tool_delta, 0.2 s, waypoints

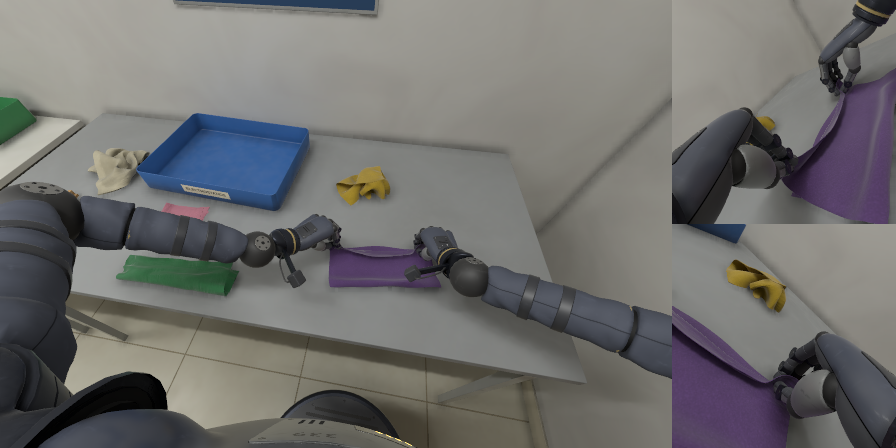R 226 620 393, -2 95 31, -8 -31 95, 0, tips 16 45 121, 21 58 124, 4 56 124, -12 55 122, -28 57 109. L 1 585 389, 41 88 23, -68 47 -57, 0, tips 13 -43 124, 22 -46 124, 4 -49 126, -13 -47 121, -28 -49 109. Base. Head 10 52. Camera 642, 0 79 61, 100 0 0

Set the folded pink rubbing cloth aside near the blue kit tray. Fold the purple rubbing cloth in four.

R499497486504507497501t501507497i500494498m500500500r500500500l500499500 L503503495495501489500t504483493i498507497m501506497r500500500l500500500 B500500499 E500500
